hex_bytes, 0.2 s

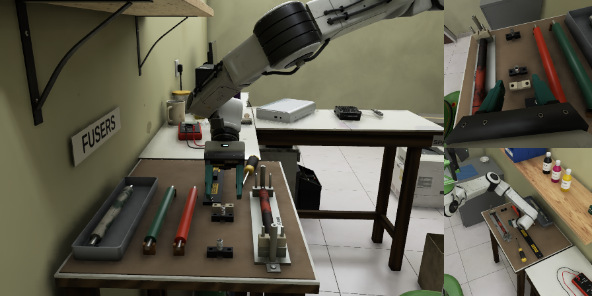R 5 353 770, -2 69 -73, -100 0 4, 58. Base. Camera 398, 0 31 95, 100 0 0

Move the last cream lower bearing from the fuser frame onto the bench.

9477D27597FE7787FA595800800800
